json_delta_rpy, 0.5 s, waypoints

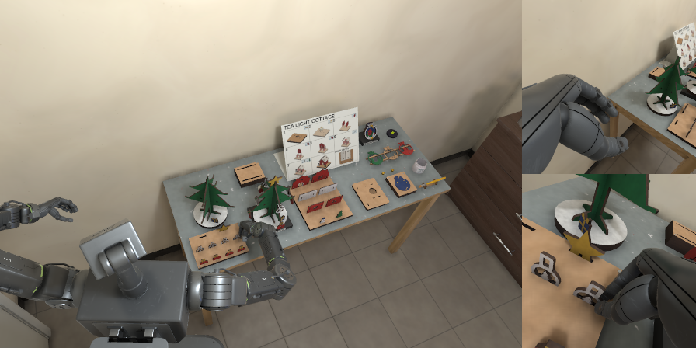R 507 -274 835, -12 29 -95, 93 38 0, 0, tips 13 31 104, 14 44 106, 6 37 60, -8 34 54, -18 33 48. L 372 313 1219, -6 -64 -76, -100 9 0, 27, tips 13 -20 105, 18 -59 106, 4 -59 105, -10 -59 102, -23 -61 92. Base. Camera -323 -280 2436, 59 -4 -80, 0 -100 5

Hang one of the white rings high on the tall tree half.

{"right": {"position": {"x": -0.6, "y": -0.3, "z": 20.3}, "grip": 0.01, "thumb": {"thumb_x": 0.9, "thumb_y": 5.6, "thumb_z": -1.7}, "index": {"index_x": 0.0, "index_y": -2.0, "index_z": -2.0}, "middle": {"middle_x": 0.0, "middle_y": 0.0, "middle_z": -2.4}, "ring": {"ring_x": 0.1, "ring_y": 0.9, "ring_z": -3.1}, "little": {"little_x": -0.3, "little_y": 0.8, "little_z": -2.8}}, "left": {"position": {"x": -0.5, "y": -0.2, "z": 0.2}, "thumb": {"thumb_x": 0.0, "thumb_y": -0.1, "thumb_z": 0.0}, "index": {"index_x": 0.0, "index_y": -0.8, "index_z": -0.6}, "middle": {"middle_x": 0.0, "middle_y": -0.1, "middle_z": 0.0}, "ring": {"ring_x": 0.1, "ring_y": 0.6, "ring_z": 0.0}, "little": {"little_x": 0.0, "little_y": -0.2, "little_z": 0.0}}}
